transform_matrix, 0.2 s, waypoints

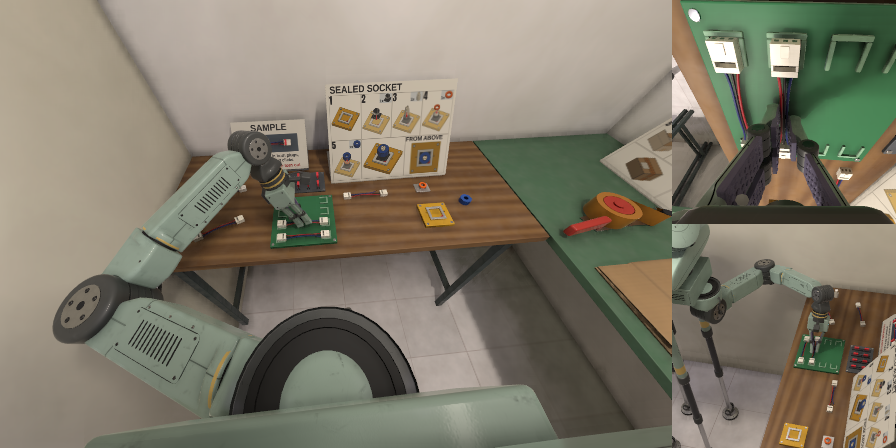R 648 52 817, -7 -34 -94, 100 1 -7, 8. Base. Camera 230 -7 1327, 60 -6 -79, -9 -100 0
matrix: -0.034 0.997 -0.066 0.648 0.939 0.010 -0.345 0.052 -0.343 -0.073 -0.936 0.817; gripper: 0.008
base: 0.000 0.000 0.000

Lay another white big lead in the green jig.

matrix: -0.034 0.997 -0.066 0.647 0.939 0.010 -0.343 0.050 -0.342 -0.073 -0.937 0.815; gripper: 0.000
